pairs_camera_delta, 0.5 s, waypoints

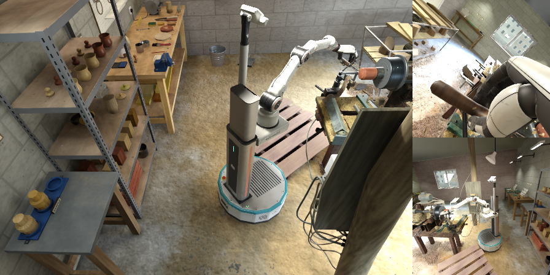R 1144 -611 2043, 44 65 62, 89 -39 -22, 26, tips 21 38 177, 30 86 178, 7 85 178, -18 82 172, -39 83 155. Base. Camera 1387, -5 -69 -72

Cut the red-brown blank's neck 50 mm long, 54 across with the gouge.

position x=+1 y=+3 z=-3 rotation rx=-0.3 ry=+0.1 rz=+0.2 grip=-15 thumb thumb_x=-5 thumb_y=+28 thumb_z=-9 index index_x=-1 index_y=-13 index_z=-4 middle middle_x=+0 middle_y=-12 middle_z=-5 ring ring_x=+0 ring_y=-3 ring_z=-1 | base forward=+0 left=+0 turn_left=+0.0
